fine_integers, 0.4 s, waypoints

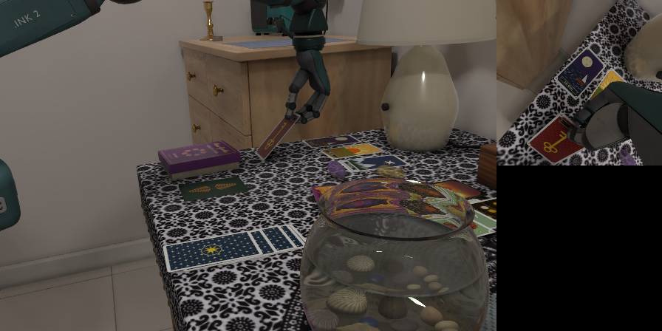R 675 -155 82, -50 34 -80, 66 -45 -60, 0, tips 16 43 124, 21 54 125, 4 55 124. Base. Camera -67 -718 290, 69 65 -32, 67 -74 -6
67531,-15533,8197,-22453,-11885,3998,0,1590,4308,12367,2064,5411,12499,408,5464,12398,0,0,0

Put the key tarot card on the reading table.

69043,-16500,5867,-22503,-11790,3956,0,1735,4918,12161,2021,4869,12312,428,5230,12297,27,0,-2
